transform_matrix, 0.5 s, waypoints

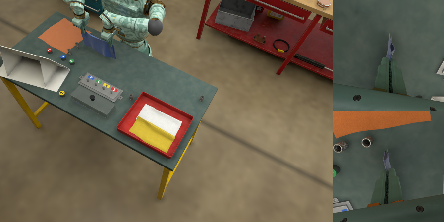R 407 -123 992, -1 0 -100, -100 0 1, 2. L 409 92 993, -1 0 -100, 100 1 -1, 2. Base. Camera 1396 908 2271, -49 -18 -85, -48 88 9
right matrix: 0.001 -1.000 -0.008 0.407 -1.000 -0.001 0.005 -0.123 -0.005 0.008 -1.000 0.992; gripper: 0.002
left matrix: -0.015 1.000 -0.007 0.409 1.000 0.015 0.001 0.092 0.001 -0.007 -1.000 0.993; gripper: 0.002
base: 0.000 0.000 0.000

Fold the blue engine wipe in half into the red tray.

right matrix: 0.008 -1.000 -0.010 0.420 -1.000 -0.008 0.005 -0.124 -0.005 0.010 -1.000 1.038; gripper: 0.001
left matrix: -0.015 1.000 -0.016 0.420 1.000 0.015 0.000 0.093 0.001 -0.016 -1.000 1.039
